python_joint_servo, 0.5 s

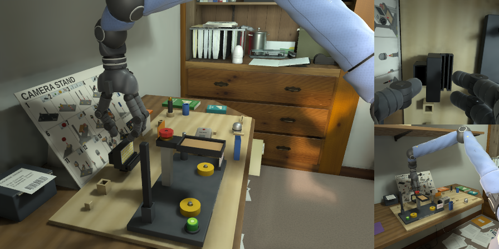R joints -20 136 2 92 -63 43 -17, 673 -683 145, -2 2 -100, -63 77 3, 40, tips 0 -32 177, 15 31 178, -15 30 178. Torso joints 413. Base. Camera 913 -4 461, -51 -77 -39, -83 56 0
arm.servo_j([-0.345, 2.377, 0.034, 1.613, -1.102, 0.752, -0.303])
arm.gripper.move(0.040)
arm.move_thumb(0.000, -0.032, 0.177)
arm.move_index(0.015, 0.031, 0.178)
arm.move_middle(-0.015, 0.030, 0.178)
torso.move(0.413)
base.move(0.000, 0.000, 0.000)

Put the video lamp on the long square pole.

arm.servo_j([-0.379, 2.356, 0.041, 1.628, -1.063, 0.708, -0.311])
arm.move_middle(-0.015, 0.031, 0.178)
